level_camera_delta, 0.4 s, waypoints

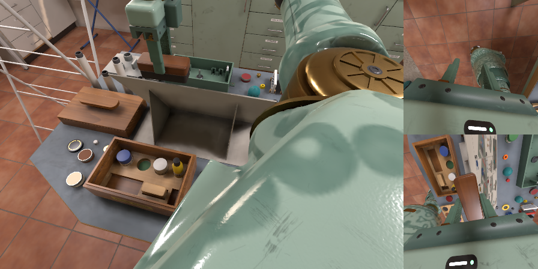R -81 241 365, 0 100 0, 20 0 98, 41. L -374 462 -184, 1 100 -1, 53 1 85, 51. Base. Head -57 54. Camera 576, 0 81 58, 100 0 0

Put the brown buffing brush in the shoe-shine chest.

R376511389495505502494 L500500500 B500500500 E501500
